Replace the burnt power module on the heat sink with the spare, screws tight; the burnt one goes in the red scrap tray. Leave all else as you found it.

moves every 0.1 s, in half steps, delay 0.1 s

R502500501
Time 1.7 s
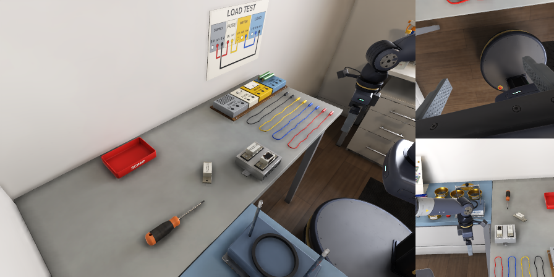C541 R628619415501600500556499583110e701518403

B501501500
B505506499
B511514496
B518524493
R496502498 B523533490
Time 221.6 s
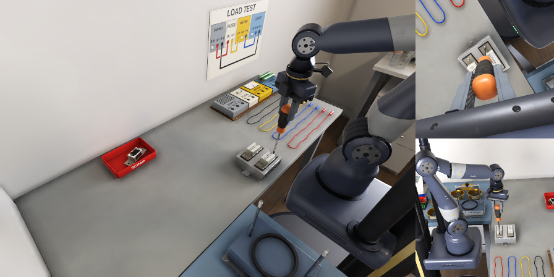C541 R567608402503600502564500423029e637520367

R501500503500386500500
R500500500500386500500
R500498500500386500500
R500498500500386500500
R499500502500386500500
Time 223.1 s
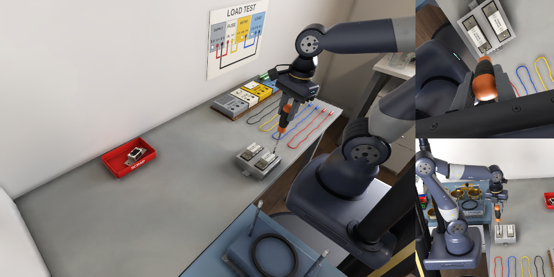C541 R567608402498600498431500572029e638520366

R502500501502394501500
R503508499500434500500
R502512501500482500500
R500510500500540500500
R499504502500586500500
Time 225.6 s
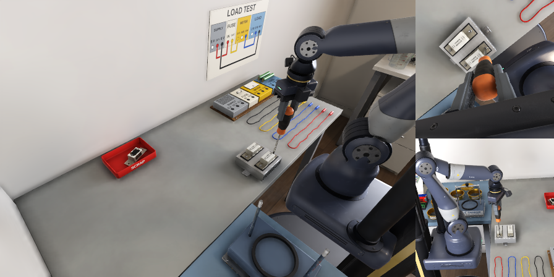C541 R567609402500600503595499532029e638520367

R503506499500540500500
R502506501498542499500
R502506501498542499500
R502506501498542499500
R503506499500540500500
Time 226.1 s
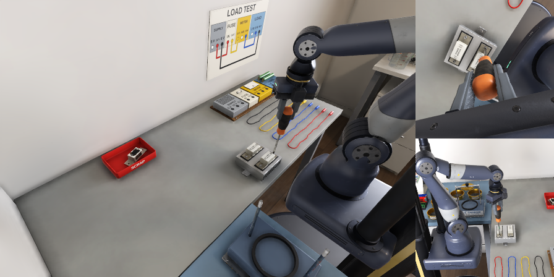C541 R567609402501600503600499497029e637520367

R503506499500532500500
R502506501498522499500
R502506501498520499500
R502506501500518500500
R502506501500518500500
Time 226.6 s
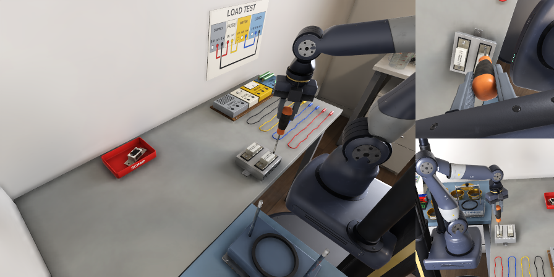C541 R567609402501600503597499476029e637520367

R502506501500518500500
R502506501500518500500
R502506501500518500500
R502506501498518499500
R502506501498518499500
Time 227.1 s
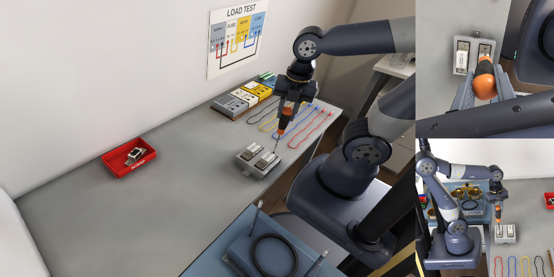C541 R567609402501600503594500465029e637520367

R502506501500518500500
R502506501500518500500
R502506501500518500500
R502506501501518498500
R502506501501518498500
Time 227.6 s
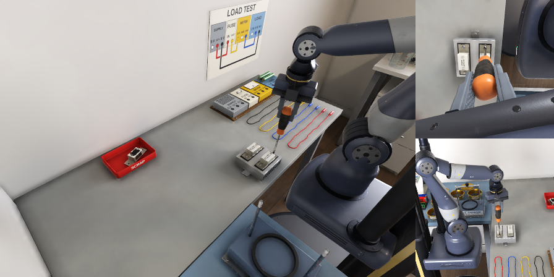C541 R567609402501600502589500454029e637520367

R502506501498518499500
R502506501498518499500
R500500500500500500500
hold
hold
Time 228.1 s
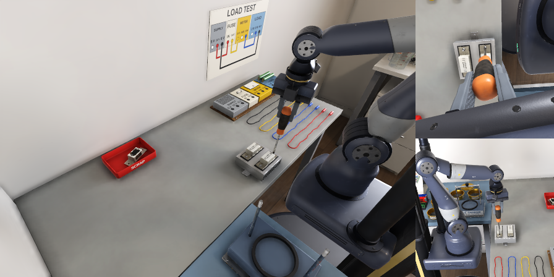C541 R567609402502600503586500450029e637520367

hold
hold
R501496503
R500476500
R495454497500494500500
R477440484497476501500
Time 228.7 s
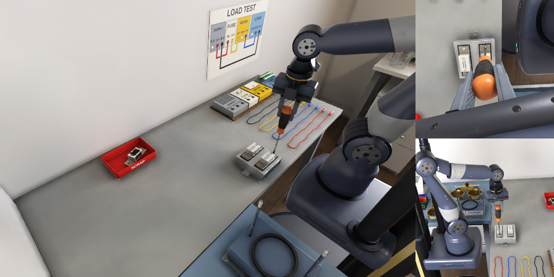C541 R567606402502600502586500450029e639520367

R458440469494456503500
R443462457491440504500
R435486448489430503500
R432500444488424501500
R432502444488424498500
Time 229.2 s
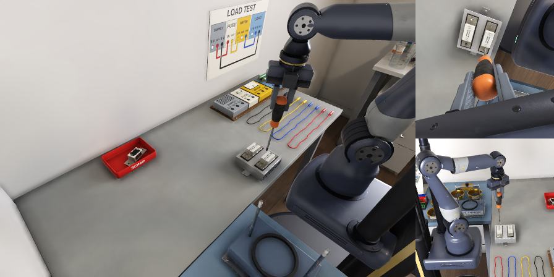C541 R553595391500600496600500498029e631518373

R433500447488426498500
R433500447488426496500
R435500448491426495500
R436500449491426495500
R436500449490426493500
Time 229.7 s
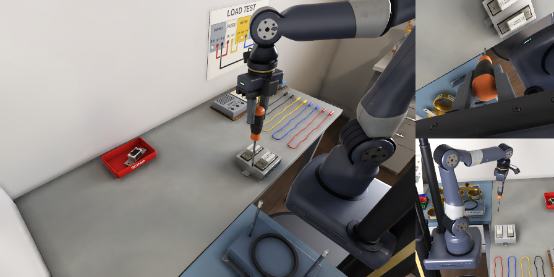C541 R534595376510599489577499564029e608518376

R436500449491426491500
R436500451494424490500
R436498453496426491500
R436498453497426492500
R436500453498426490500
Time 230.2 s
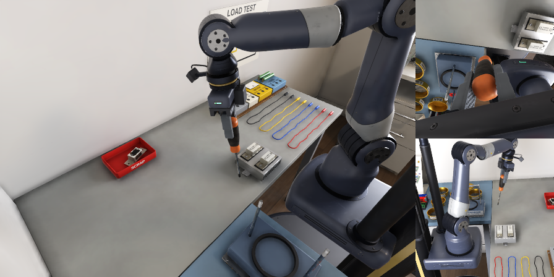C541 R516595363525597496516500599029e582525372

R436504453501424489500
R435512455501426489500
R440530460502432492500
R444552464504438493500
R456578472503450495500
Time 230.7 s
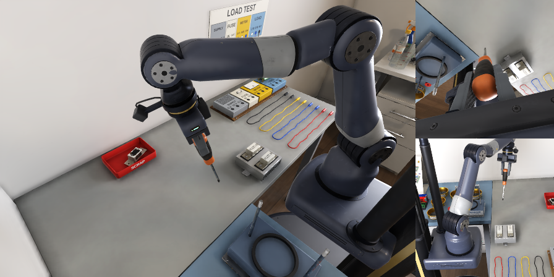C541 R498600350531594517450500587029e560540360

R470596480502466496500
R485590490503482499500
R494574495502492501500
R489544490499498502500
R482526482496500503500
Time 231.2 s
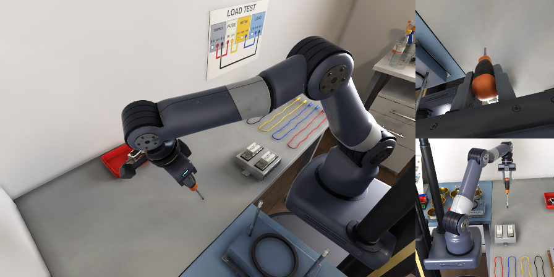C541 R492623346528592526432500573029e553548355

R473524474495500506500
R470530471490500511500
R468538470486500513500
R468544470485502517500
R467546469481502519500
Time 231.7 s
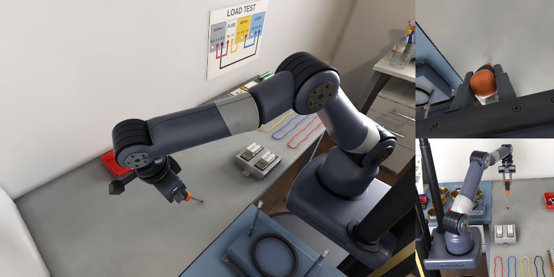C541 R484630339523595521432500573029e549555352

R468548470481500519500
R472552472481500519500
R474556475481502519500
R477556479484502519500
R481556484485502515500
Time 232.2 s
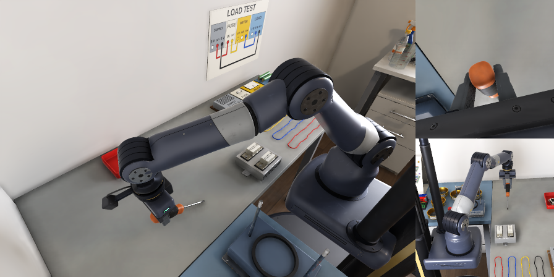C541 R476644331507600506432500573029e547557352

R487554486490500511500
R489548490494500508500
R493544492
R497536496
R498518499
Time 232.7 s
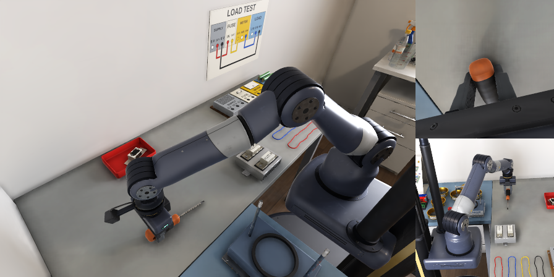C541 R472658328501600501432500573029e544562351

hold
hold
R502498501500500500500
hold
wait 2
R502498501500500500518
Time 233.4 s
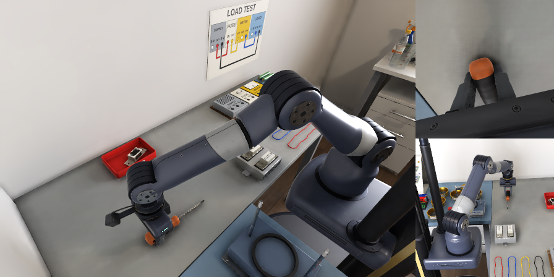C541 R472659328500600500432500573029e544562351

hold
hold
hold
hold
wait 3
R502498501499500502500
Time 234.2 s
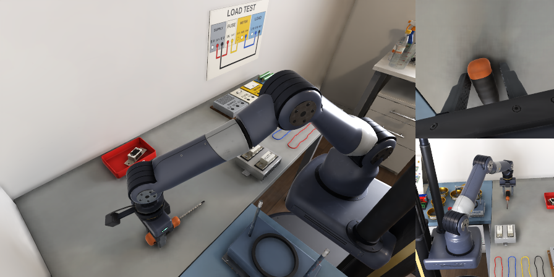C541 R472659328501600500432500573047e544562351

R503498499
hold
hold
hold
R502482501
R504460502
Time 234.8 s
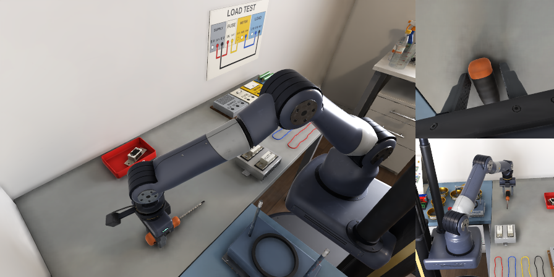C541 R472658328500600500432500573047e545561351

R505432503
R511412506500500500540
R525402508500500500540
R541406512500500500540
R551414515498500499540
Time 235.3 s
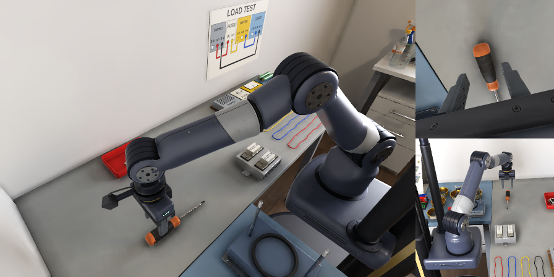C541 R476638329500600500432500573061e553548354

R553422516498500499540
R544440516501500498536
R528462510
R515482506
R506494501500500500500
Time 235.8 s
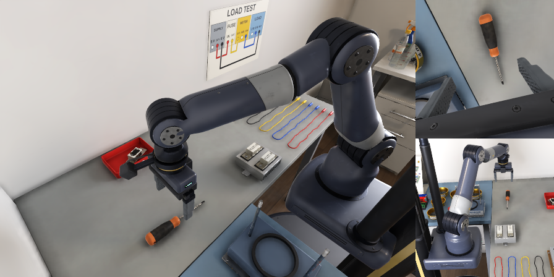C541 R486622332500600500432500573106e563538358

R502498501
hold
hold
hold
hold
